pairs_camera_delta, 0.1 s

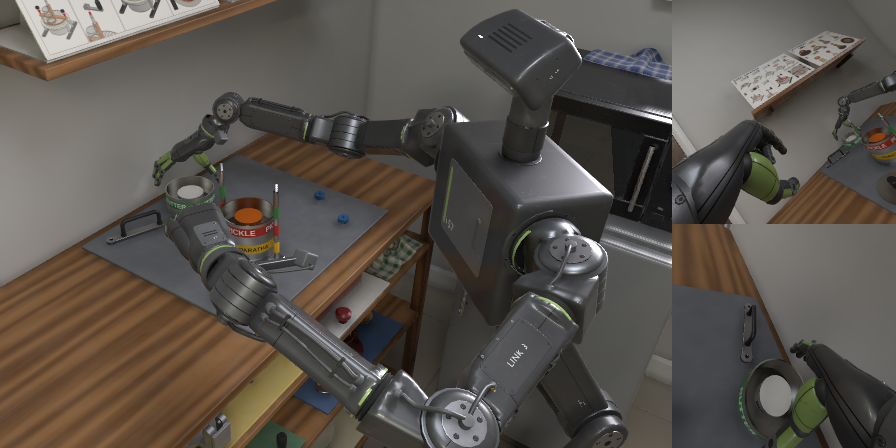R -363 -100 1650, -5 83 56, -99 3 -13, 96, tips 15 -30 113, 21 123 113, 4 124 114, -13 124 111, -29 120 89. L -206 25 1000, -38 23 90, 32 94 -10, 23, tips 15 -20 125, 15 -74 125, 6 -43 74, -9 -40 66, -21 -39 60. Base. Camera 933, 5 -83 -56

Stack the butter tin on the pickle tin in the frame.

R: position x=-1 y=+15 z=+12 rotation rx=+0.1 ry=+0.0 rz=+0.1 grip=-1 thumb thumb_x=+0 thumb_y=+0 thumb_z=+0 index index_x=+0 index_y=+0 index_z=+0 middle middle_x=+0 middle_y=+0 middle_z=+0 ring ring_x=+0 ring_y=+0 ring_z=+0 little little_x=+0 little_y=+0 little_z=+0 | L: position x=+0 y=+0 z=+0 rotation rx=+0.0 ry=+0.0 rz=+0.1 thumb thumb_x=+0 thumb_y=+0 thumb_z=+0 index index_x=+0 index_y=+0 index_z=+0 middle middle_x=+0 middle_y=+0 middle_z=-1 little little_x=+0 little_y=+0 little_z=+0 | base forward=+0 left=+0 turn_left=+0.0
